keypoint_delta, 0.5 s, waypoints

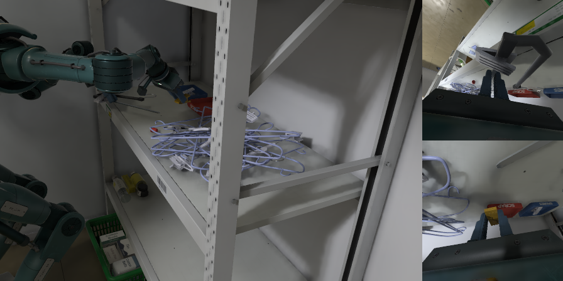R -91 414 1233, 44 77 46, -73 0 69, 23. L -346 453 1303, 54 79 -29, 48 0 88, 7. Base. Camera 507, 2 42 91, 100 -5 0

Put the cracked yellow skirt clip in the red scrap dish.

R536528633514492484557492459 L500500500497499494504499506 B500500500
